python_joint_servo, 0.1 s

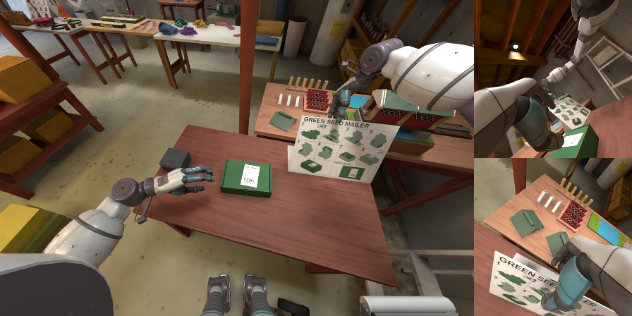R joints 89 61 -82 85 79 -81 38, 699 -451 273, -45 10 -89, 86 -21 -46, 70, tips 21 12 153, 30 103 155, 6 103 154. L joints -9 42 -5 123 126 -47 -86, 396 123 204, 25 -77 -58, -18 56 -81, 60, tips 21 -18 153, 30 -98 155, 6 -98 154. Torso joints 554. Base. Head 0 54. Camera 120 0 745, 59 0 -81, 0 -100 0
right.servo_j([1.559, 1.065, -1.432, 1.481, 1.374, -1.410, 0.661])
right.gripper.move(0.070)
right.move_thumb(0.021, 0.012, 0.153)
right.move_index(0.030, 0.103, 0.155)
right.move_middle(0.006, 0.103, 0.154)
left.servo_j([-0.163, 0.742, -0.081, 2.155, 2.197, -0.826, -1.508])
left.gripper.move(0.060)
left.move_thumb(0.021, -0.018, 0.153)
left.move_index(0.030, -0.098, 0.155)
left.move_middle(0.006, -0.098, 0.154)
torso.move(0.554)
base.move(0.000, 0.000, 0.000)
head.move(0.000, 0.942)

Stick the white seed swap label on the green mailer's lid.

right.servo_j([1.593, 1.045, -1.417, 1.441, 1.386, -1.451, 0.635])
right.gripper.move(0.071)
